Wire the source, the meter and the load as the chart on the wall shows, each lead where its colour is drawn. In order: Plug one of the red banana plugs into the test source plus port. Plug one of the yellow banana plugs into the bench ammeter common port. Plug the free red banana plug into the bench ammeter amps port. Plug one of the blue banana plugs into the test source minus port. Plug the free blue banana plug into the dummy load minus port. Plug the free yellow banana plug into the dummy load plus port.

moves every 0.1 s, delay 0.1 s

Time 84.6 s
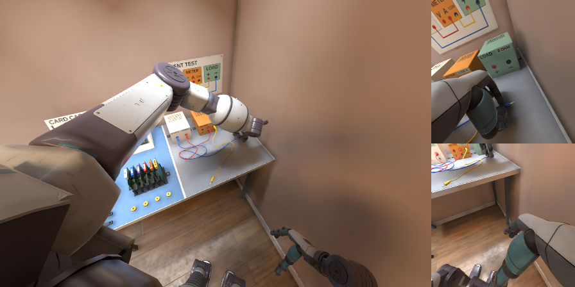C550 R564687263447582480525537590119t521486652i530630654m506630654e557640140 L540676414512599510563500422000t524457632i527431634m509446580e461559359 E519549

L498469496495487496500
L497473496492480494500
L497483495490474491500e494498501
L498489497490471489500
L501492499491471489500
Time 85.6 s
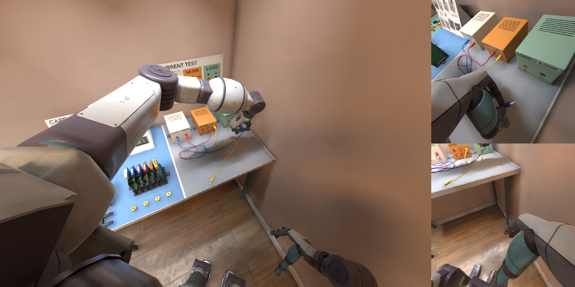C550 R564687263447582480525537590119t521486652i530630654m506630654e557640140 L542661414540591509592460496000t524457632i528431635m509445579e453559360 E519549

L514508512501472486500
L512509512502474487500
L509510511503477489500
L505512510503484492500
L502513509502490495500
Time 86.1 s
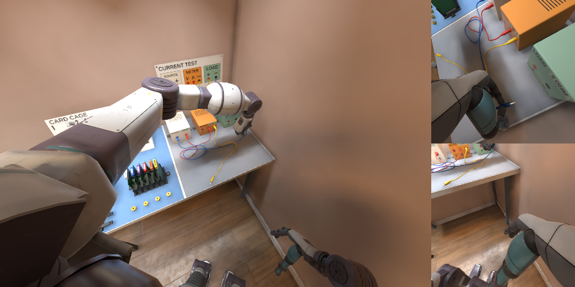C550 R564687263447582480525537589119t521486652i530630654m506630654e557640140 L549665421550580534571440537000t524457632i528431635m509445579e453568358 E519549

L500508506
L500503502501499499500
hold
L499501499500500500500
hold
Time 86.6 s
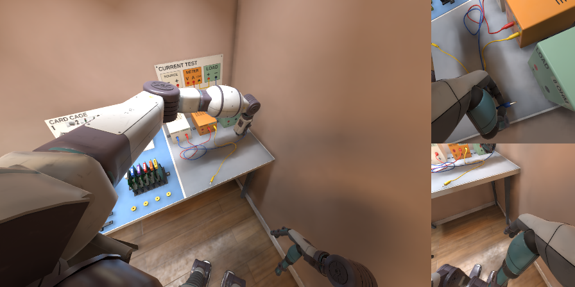C550 R564687263447582480525537589119t521486652i530630654m506630654e557640140 L550668424551576540564436541000t524457632i528431635m509445579e453571358 E519549

hold
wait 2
L500500501
hold
L500501500
hold
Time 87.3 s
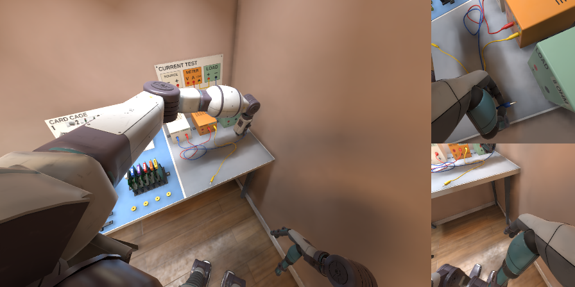C550 R564687263447582480525537589119t521486652i530630654m506630654e557640140 L550668425551576540564436542000t524457632i528431635m509445579e453571358 E519549

L498499504497500499500
L493495513492500497500
L489493522488500495500
L487494527487500494500
L487495527488500494500
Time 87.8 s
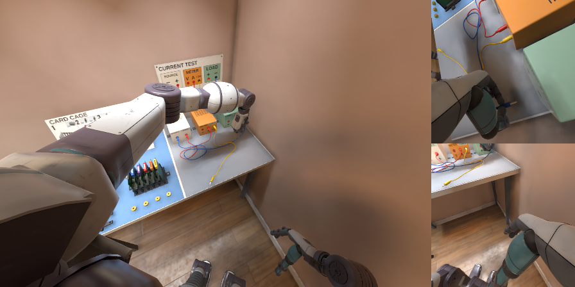C550 R564687263447582480525537590119t521486652i530630654m506630654e557640140 L547667431555578530561438550000t524457632i528431635m509445579e455572357 E519549

L488496524491501495500
L491497519494500497500
L494498513
L496499509500500500500
L496500507
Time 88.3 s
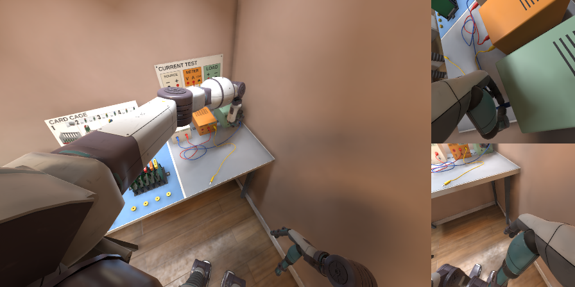C550 R564687263447582480524537589119t521486652i530630654m506630654e557640140 L541665440560578519558442557000t524457632i528431635m509445579e465574356 E519549

L498501505
L499502503
L501503502
L500504501
L501504500504499502500
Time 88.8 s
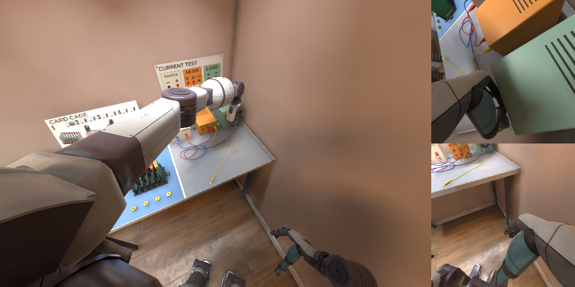C550 R564687263447582480525537589119t521486652i530630654m506630654e557640140 L541666443560578519558441557000t524457632i528431635m509445579e469575355 E519549

L501504500510497505500
L500504500515496507500
L500505500516497507500
L501505501513498506500
hold
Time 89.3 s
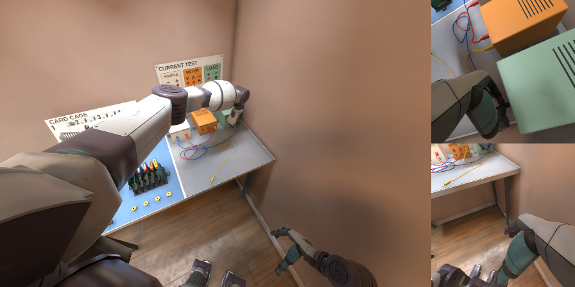C550 R564687263447582480525537589119t521486652i530630654m506630654e557640140 L541668444550577539561436546000t524457632i528431635m509445579e461573357 E519549

hold
hold
L499500500
Lt502488495i502511495m500500502
L499500501t502481490i503518490
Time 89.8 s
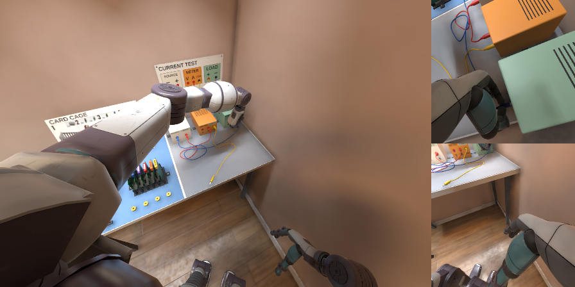C550 R564687263447582480524537589119t521486652i530630654m506630654e557640140 L541669444549577542562436545000t524457632i528431635m509445579e460572357 E519549

L499500503t503477487i504521487m500500501
L498500504t504477487i504522487
L498500505m500500499
L497500507
L497501507t505477486i505521486
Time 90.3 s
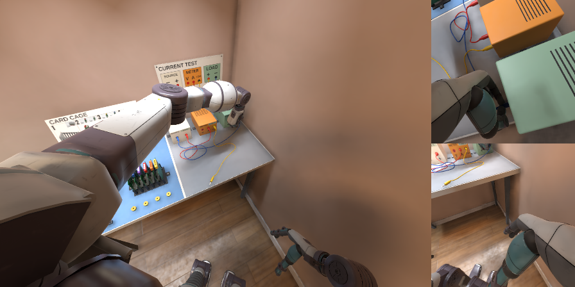C550 R564687263447582480525537590119t521486652i530630654m506630654e557640140 L540669445549577541562436545000t523455633i527432635m509445580e460572357 E519549

L496500507
L496500508
L495500510
L495501511
L494500512
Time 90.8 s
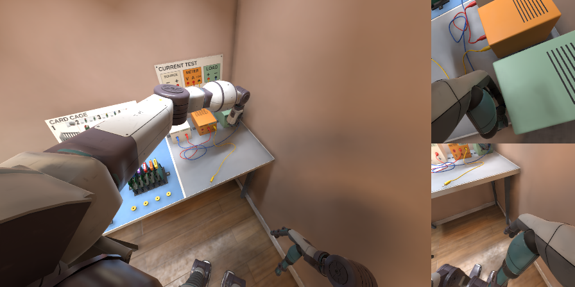C550 R564687263447582480524537590119t521486652i530630654m506630654e557640141 L540669447549577541562436545000t523455632i527432635m509445579e461573357 E519549

L495501509
Lt506478487i505522485m500499499
L496501509
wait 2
L498501504t506481490i504519488
L500501500500500500500t506485493i504516491
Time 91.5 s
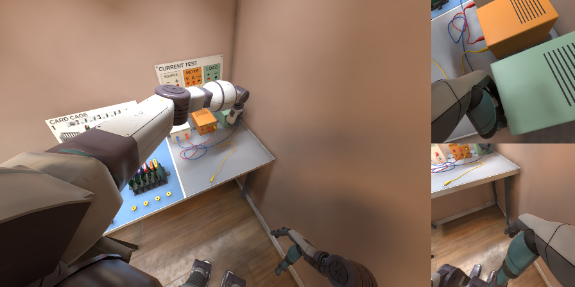C550 R564687263447582480524537590119t521486652i530630654m506630654e557640141 L539669448549577542562436545000t520454632i527432635m509444578e462573357 E519549

L501501498t505489495i502513493
L502501497500500500500t504492496i502509495
L503501495504500502500t501497499i501503499
L505501492508499504500t499499500i500499500
L506500489511498505500t499499499
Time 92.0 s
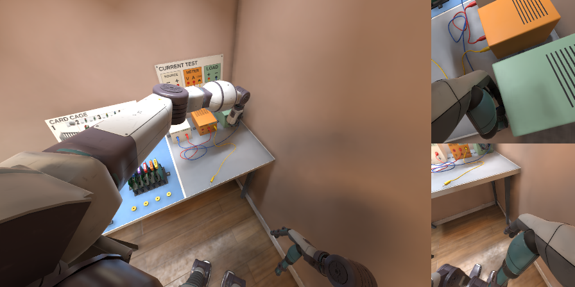C550 R564687263447582480524537589119t521486652i530630654m506630654e557640140 L539669447548576544562435544000t522456633i528432636m509444578e460572357 E519549

L507500487512497505500t498500499e497489504
L505500493508498504500i500499500e500491503
Lt500503500i499496500m500501502e501497501
L500501499500500500500t502506500i499491499m500501507
Lt502508501i498487499
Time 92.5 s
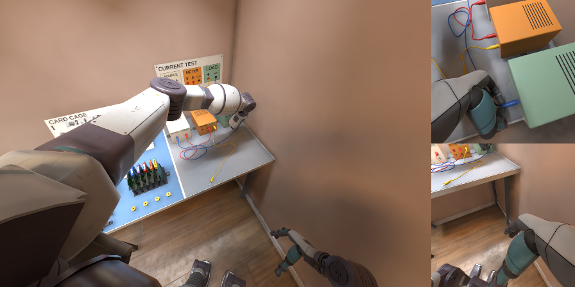C550 R564687262447582480524537589119t521486652i530630654m506630654e557640140 L541669443541572557566434536000t521457632i527430636m509444579e458569358 E519549

Lt502505501i499493500m500500507
Lm500500507
L500498495t501500500m500501506
L498493486i500501500m500501505
L494489473
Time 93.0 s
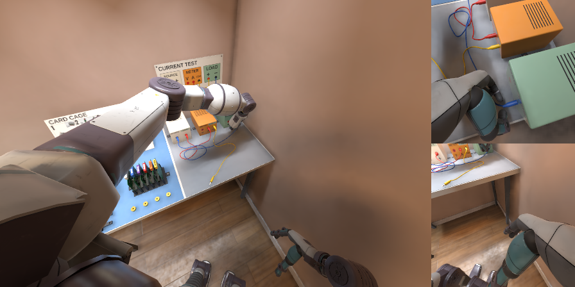C550 R564687262447582480524537589119t521486652i530630654m506630654e557640140 L541668442541571557566434536011t523464633i526419635m509445590e457568358 E519549

L490487461
L486486451499495501500
L482487444496487503500
L482490444493478505500e489490501
L483492449491471506500e500495500
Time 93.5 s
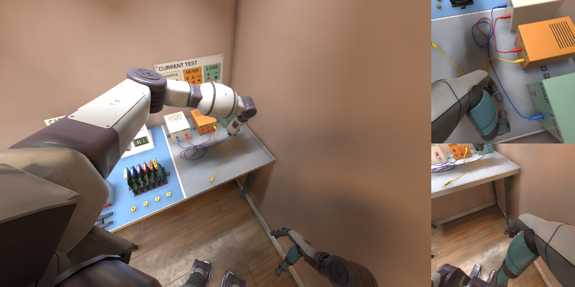C550 R564687262447582480525537589119t521486652i530630654m506630654e557640140 L535662420535573559563435543010t524464633i526420635m509446593e442561360 E519549

L484495452489468506500e502501499
L482497454488467504500e498505499
L480498455488466503500
L479498456488466502500
L478499457487466500500
